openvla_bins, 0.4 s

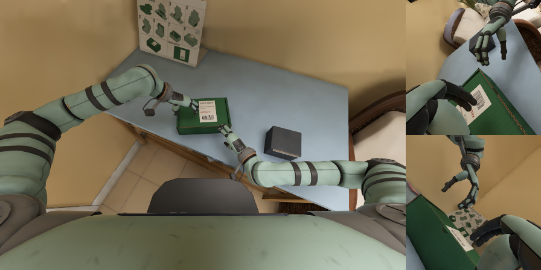R 82 5 554, -31 -22 92, -38 -86 -33, 58, tips 12 4 105, 18 74 105, 3 74 105. L -67 -86 544, 4 41 91, -99 14 -2, 58, tips 13 -4 104, 18 -74 105, 4 -75 106. Base. Head 0 57. Camera 1340, 0 -42 -91

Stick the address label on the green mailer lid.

163 123 112 120 116 91 183 128 128 128 128 128 128 128 128 128 68 122 121 129 125 108 182 128 128 128 128 128 128 128 129 128 128 128 128 128 128
